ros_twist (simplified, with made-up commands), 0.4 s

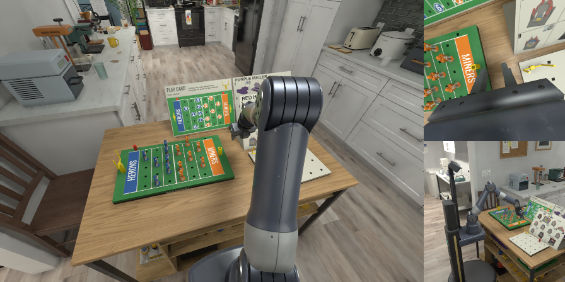R 600 -145 154, 41 2 -91, 4 -100 0, 34. Base. Head -14 44. Camera 21 133 726, 70 -18 -69, -25 -97 0

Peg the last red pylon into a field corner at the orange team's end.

twist: {linear: {x: -0.014, y: -0.276, z: 0.001}, angular: {x: 0.00, y: 0.05, z: 0.04}}
gripper: {position: 0.034}
cmd_vel: {linear: {x: 0.000, y: 0.000}, angular: {z: 0.000}}
head: {pan: 0.00, tilt: 0.00}
